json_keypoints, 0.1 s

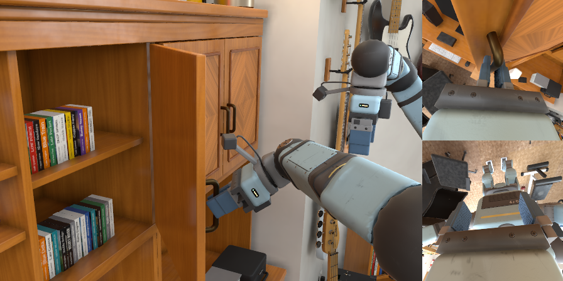R 353 27 1659, 0 0 -100, 0 -100 0, 94. L 583 257 1561, 77 28 -57, 34 -94 1, 12. Camera 279 919 1896, 42 -87 -27, -90 -43 1
{"right": {"points": [352.9, 27.4, 1778.9, 353.0, 84.3, 1658.9, 352.9, -29.7, 1658.9]}, "left": {"points": [490.2, 223.8, 1629.3, 588.6, 242.2, 1561.1, 577.7, 272.2, 1561.0]}}

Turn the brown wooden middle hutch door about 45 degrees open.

{"right": {"points": [353.0, 27.0, 1778.7, 353.1, 84.0, 1658.7, 353.0, -30.0, 1658.7]}, "left": {"points": [490.5, 222.3, 1629.3, 591.5, 232.7, 1561.0, 575.5, 277.9, 1561.1]}}
